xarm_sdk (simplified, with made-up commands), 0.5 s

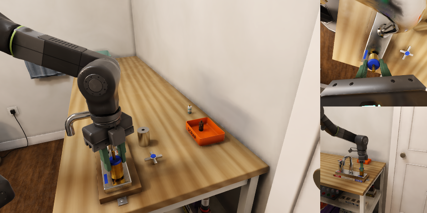R 302 -503 908, 0 0 -100, 97 -25 0, 34. Camera 22 -834 1262, 76 49 -44, 52 -85 -5
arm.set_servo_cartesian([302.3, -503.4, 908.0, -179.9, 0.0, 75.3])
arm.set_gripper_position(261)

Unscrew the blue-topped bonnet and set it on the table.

arm.set_servo_cartesian([302.3, -503.1, 907.5, -180.0, -0.1, 139.2])
arm.set_gripper_position(187)
